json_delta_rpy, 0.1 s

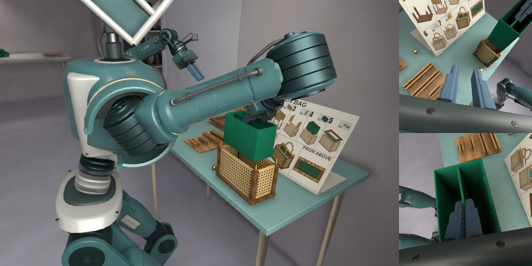R 425 -6 1029, -15 67 -73, 98 21 -1, 4. L 354 282 1120, 50 -50 -71, -70 -71 0, 20. Base. Camera 23 -701 1321, 30 87 -40, 95 -31 2

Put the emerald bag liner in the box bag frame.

{"right": {"position": {"x": 0.4, "y": 0.2, "z": -4.9}, "grip": 0.00}}
